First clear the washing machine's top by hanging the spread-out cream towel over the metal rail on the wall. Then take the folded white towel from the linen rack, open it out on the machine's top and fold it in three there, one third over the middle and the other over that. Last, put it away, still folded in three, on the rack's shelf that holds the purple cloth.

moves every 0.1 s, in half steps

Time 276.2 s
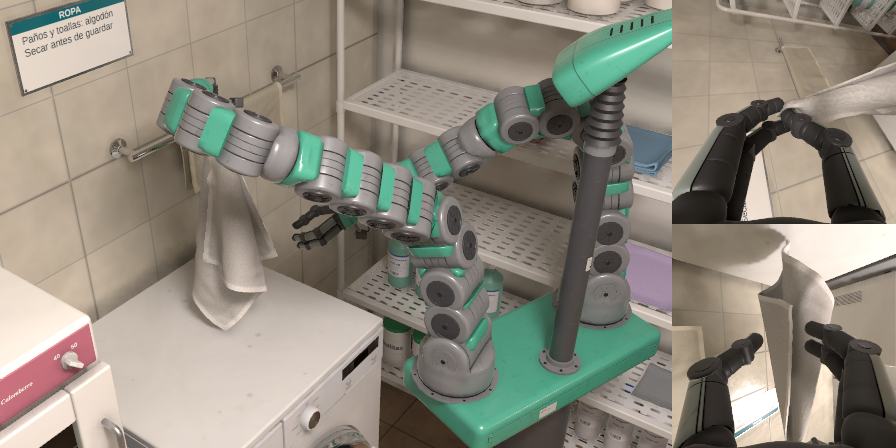C532 R478742621410542490511500401046t500468645i512531647m488531647e588672619 L436660611501534594499594466000t500505644i512492648m488503644e492662543

R473516490500504500500
R468520488
R469520489500502500500
R469520489500504500500
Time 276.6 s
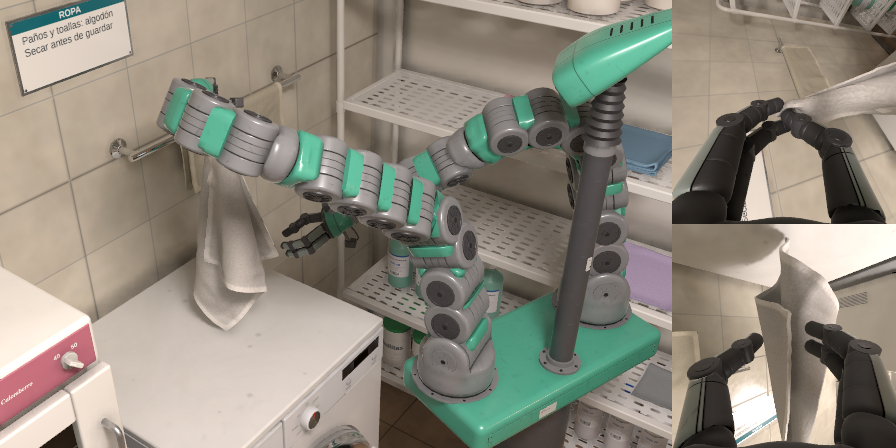C532 R471746618410543492509500400046t500468645i512531647m488531647e582676614 L436660611501534594499594466000t500505644i512492648m488503644e492662543

R471518489
R483510493
hold
hold
hold
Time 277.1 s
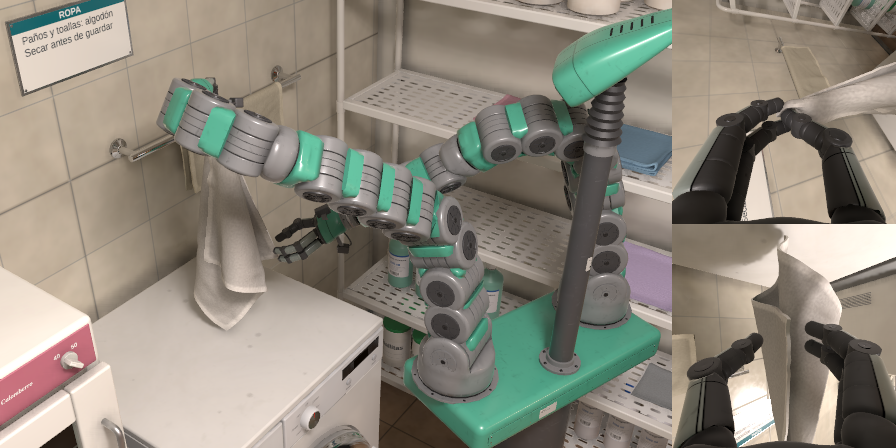C532 R468748617410542493508500400046t500468645i512531647m488531647e579679611 L436660611501534594499594466000t500505644i512492648m488503644e492662543

hold
R488502502500502500500t500505500i500495500m500495500
R474504505500504500500
R470508506500506500500t500505500i500495500m500495500
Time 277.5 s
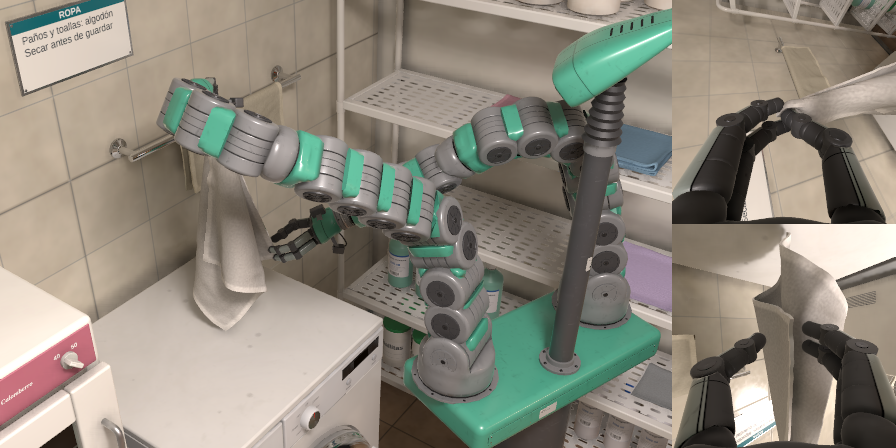C532 R464749618410543495506500400038t500472645i512527647m488527647e577680611 L436660611501534594499594466000t500505644i512492648m488503644e492662543

R472508503500506500500t500505500i500495500m500495500
R471504501501504502500t500505500i500495500m500495500
R472502503501504502500t500505500i500495500m500495500
R484502503t500505500i500495500m500495500
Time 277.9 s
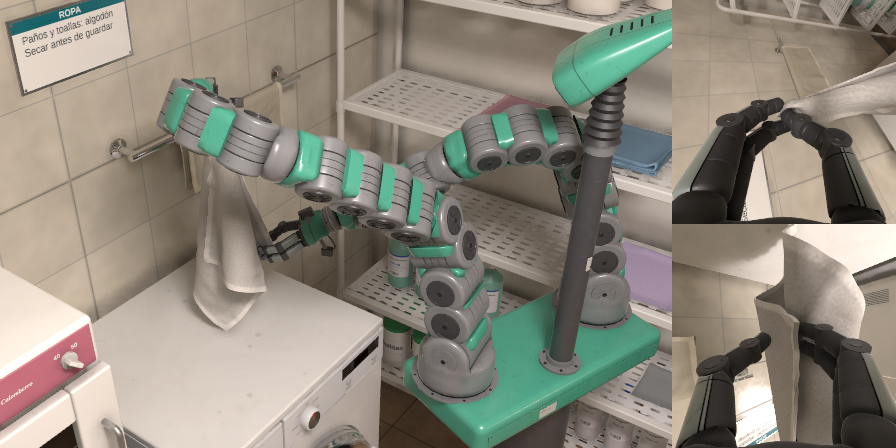C532 R458750619409542498502500400027t500478645i512521647m488522647e572683609 L436660611501534594499594466000t500505644i512492648m488503644e492662543

Rt500505500i500495500m500495500
R500500500t500505500i500495500m500495500
Rt500505500i500495500m500495500
Rt500505500i500495500m500495500
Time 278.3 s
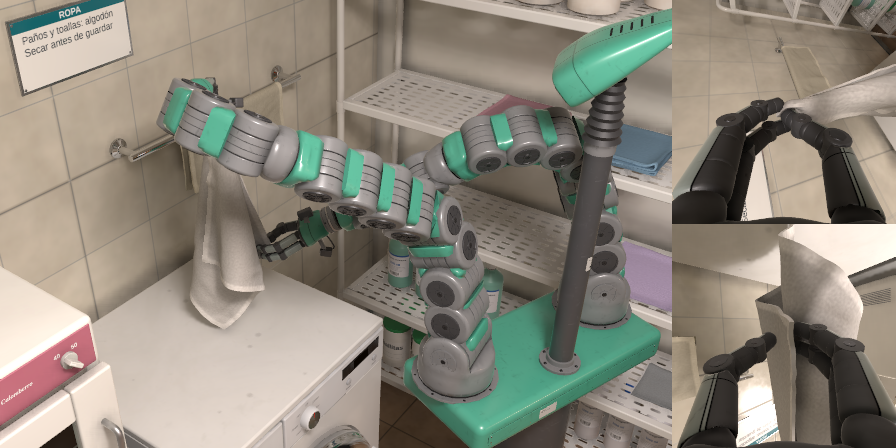C532 R458750619409542498502500400015t500484645i512516647m488516647e571683609 L436660611501534594499594466000t500505644i512492648m488503644e492662543

Rt500505500i500495500m500495500
Rt500505500i500495500m500495500
Rt500505500i500495500m500495500
Rt500505500i500495500m500495500
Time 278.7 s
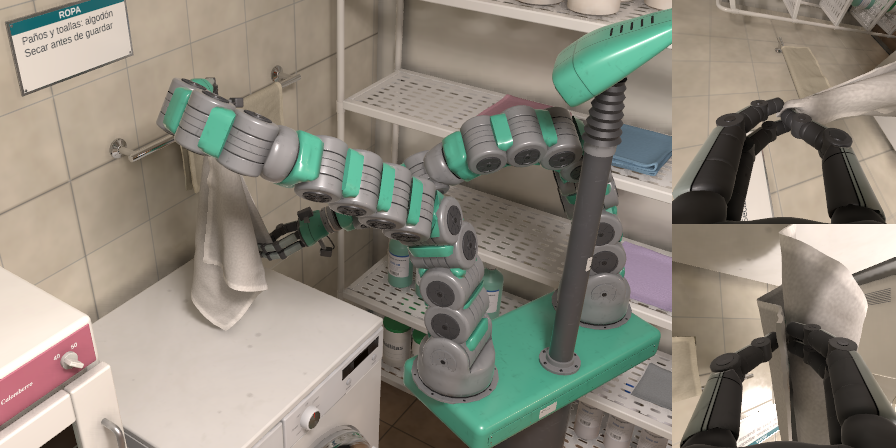C532 R458750619409542498502500400004t500490645i512510647m488510647e571683609 L436660611501534594499594466000t500505644i512492648m488503644e492662543

Rt500505500i500495500m500495500
Rt500505500i500495500m500495500
Rt500505500i500494500m500494500
Rt500506499i500493499m500494499
Rt500502499i500492499m500492499
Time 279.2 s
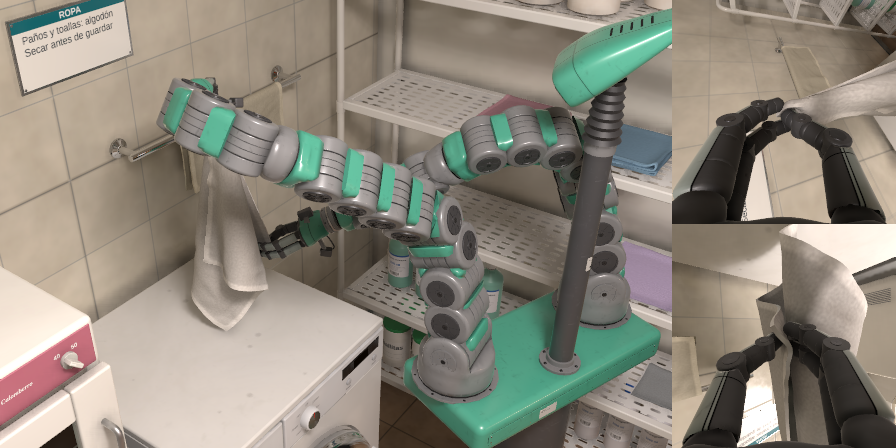C532 R458750619409542498502500400000t500492647i512507648m488507648e571683609 L436660611501534594499594466000t500505644i512492648m488503644e492662543

Rt500513494i500490495m500490495
Rt500522488i500483491m500483491
Rt500529483i500478488m500478488
Ri500478488
Rm500479489
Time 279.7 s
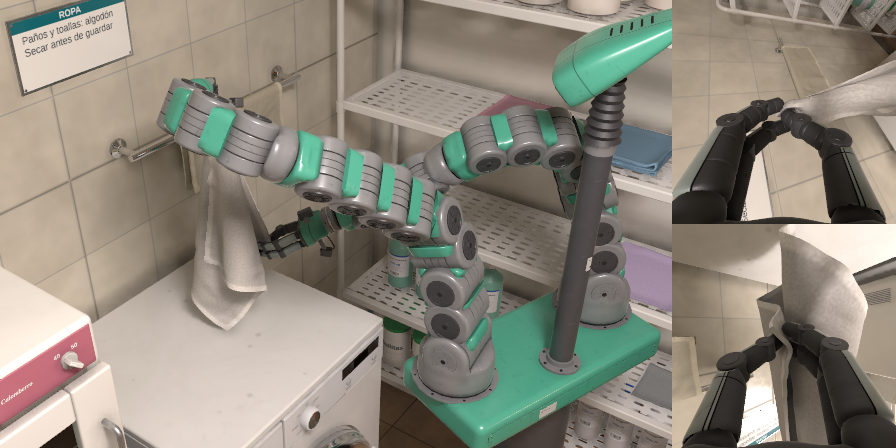C532 R458750619409542498502500400000t500493646i512506648m488505647e571683609 L436660611501534594499594466000t500505644i512492648m488503644e492662543

hold
hold
hold
hold
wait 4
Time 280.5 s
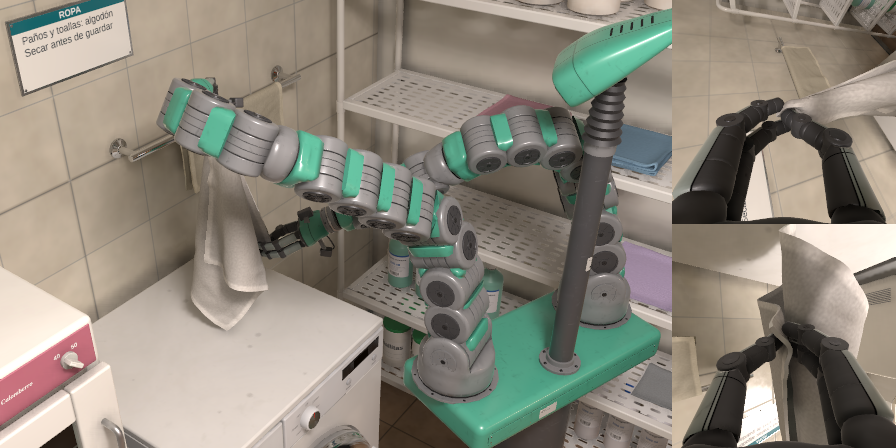C532 R458750619409542498502500400000t500493646i512506648m488505647e571683609 L436660611501534594499594466000t500505644i512492648m488503644e492662543

R494482519515496501500 L480508492496494512500
R488464538532494502500 L461516484489490525500
R485456548539492502500 L451518481486488528500
R485456548539492502500 L451518481486486528500
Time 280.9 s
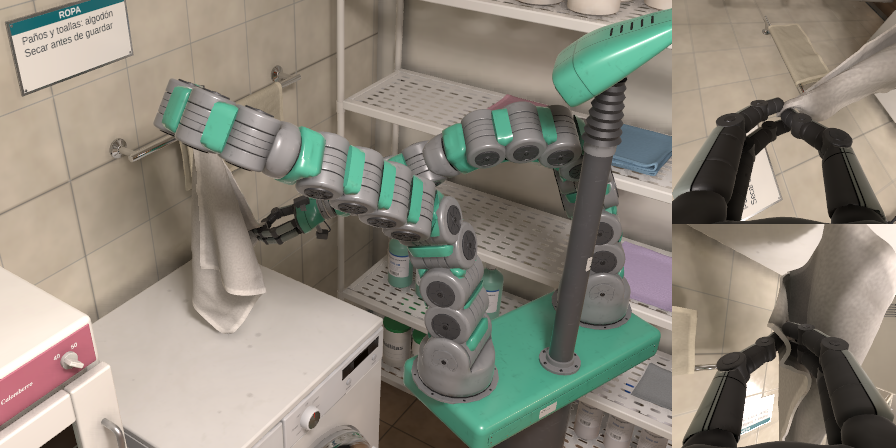C532 R456743627409541503507522403000t500493646i512506648m488505647e572681611 L427663608489541591487590458000t500505644i512492648m488504644e492661544

R484456546539492502500 L451518481487486530500
R485458543540492501500 L452516483488486532500
R486460547540494501500 L454518484487488530500
R486458547539494502500 L453516480487486530500
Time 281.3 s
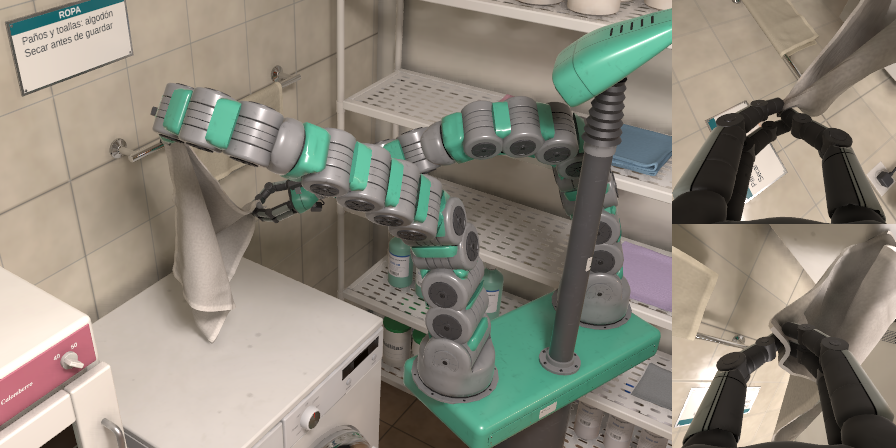C532 R453734637408539510512550414000t500493646i512506648m488505647e571678615 L416668604472544585472581448000t500505644i512492647m488504643e495659544

R484456546539494502500 L453518480487486530500
R484456546539494502500 L454518482487486530500
R483460542538496500500 L452518485487486530500
R480460541534498499500 L453520486486488528500
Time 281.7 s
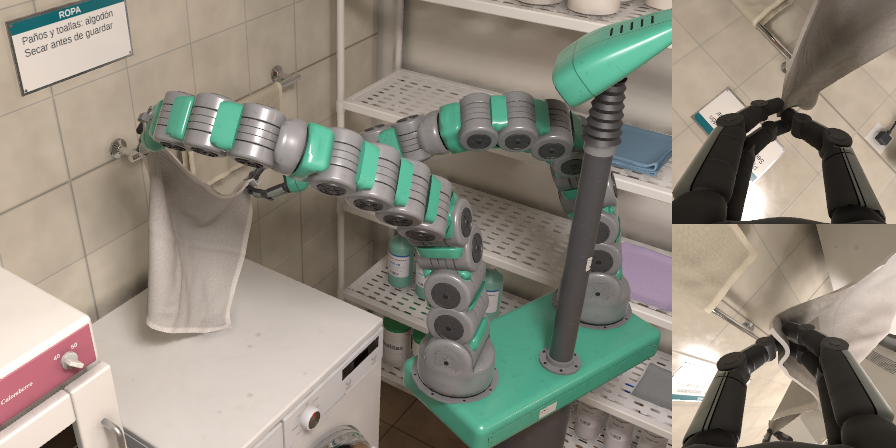C532 R449725647408536516516572432000t500493646i512506648m488505647e570676620 L406672600454544577461568438000t500505644i512492647m488504643e498658543

R477460537529502499500 L457526491486492526500
R476460536525506498500 L458526493483494525500
R473464532521508499500 L459526497482496521500
R469464527517510501500 L461530503479500520500
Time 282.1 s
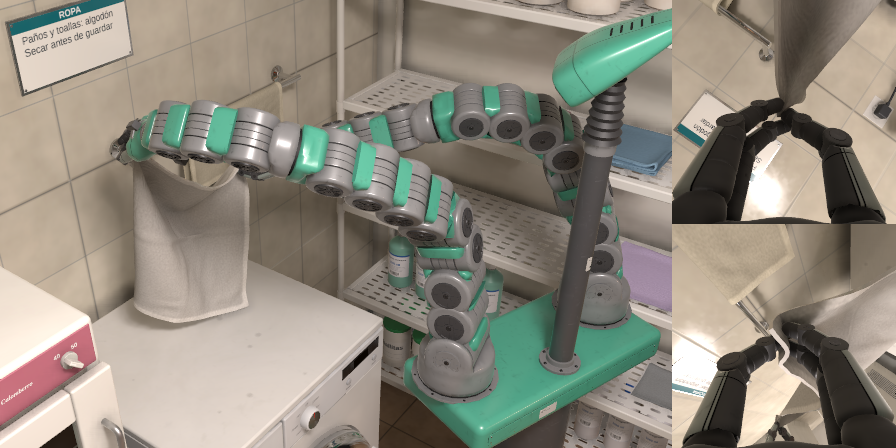C532 R443716655409534526515582445000t500493646i512506648m488504647e566673626 L396677599445545570453552429000t500505644i512492647m488504643e497660544

R469464527517512501500 L461530503479500518500
R472464529517512501500 L461530503481500517500
R470462529519510500500 L461528505481500517500
R470466531519512500500 L461528503479500518500
